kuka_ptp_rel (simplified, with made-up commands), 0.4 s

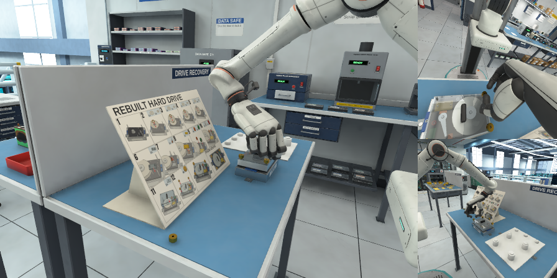R joints 8 42 84 -35 116 165, 514 -86 73, -14 -17 -98, -87 49 4, 8, tips 24 46 154, 25 88 157, 9 62 104, -14 57 93, -30 55 84. Torso joints 590. Base. Camera 341 658 369, 43 -85 -31, -88 -47 4

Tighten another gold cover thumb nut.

PTP_REL {A1 -8.09, A2 -6.00, A3 9.78, A4 -12.71, A5 -9.48, A6 -21.17}
GRIP(7.5)
